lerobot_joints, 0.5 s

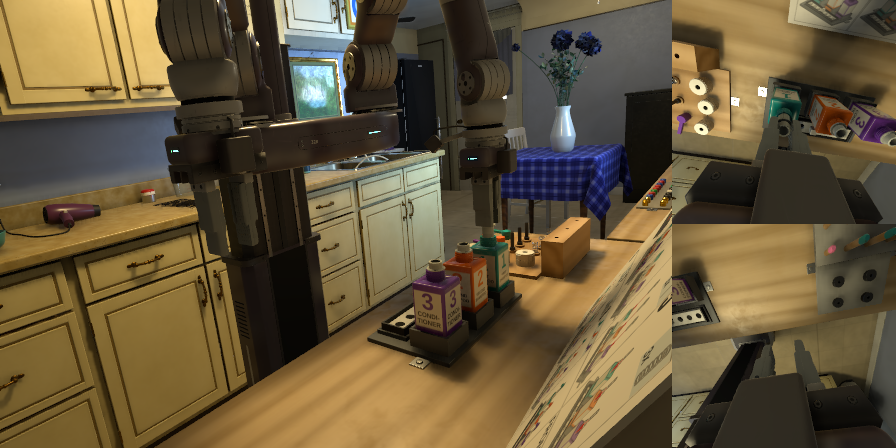R joints 40 22 19 124 0 15 -41, 285 -374 228, -1 1 -100, 1 -100 -1, 30. L joints -22 29 37 96 -1 17 23, 389 59 157, 0 0 -100, 2 -100 0, 18. Torso joints 877. Base. Camera 715 -634 347, -69 69 -23, 72 68 -11
{"right_j1.pos": 39.5, "right_j2.pos": 21.5, "right_j3.pos": 19.2, "right_j4.pos": 124.3, "right_j5.pos": 0.2, "right_j6.pos": 15.4, "right_j7.pos": -40.5, "right_grip.pos": 32, "left_j1.pos": -21.5, "left_j2.pos": 29.4, "left_j3.pos": 37.4, "left_j4.pos": 95.7, "left_j5.pos": -0.7, "left_j6.pos": 17.5, "left_j7.pos": 23.5, "left_grip.pos": 19, "t1.pos": 876.7, "forward.pos": 0.0, "left.pos": 0.0, "turn_left.pos": 0.0}

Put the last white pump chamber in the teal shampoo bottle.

{"right_j1.pos": 39.5, "right_j2.pos": 21.6, "right_j3.pos": 19.2, "right_j4.pos": 124.3, "right_j5.pos": 0.2, "right_j6.pos": 15.4, "right_j7.pos": -40.5, "right_grip.pos": 32, "left_j1.pos": -21.6, "left_j2.pos": 31.4, "left_j3.pos": 38.1, "left_j4.pos": 94.4, "left_j5.pos": -0.7, "left_j6.pos": 16.0, "left_j7.pos": 23.6, "left_grip.pos": 14, "t1.pos": 876.7, "forward.pos": 0.0, "left.pos": 0.0, "turn_left.pos": 0.0}
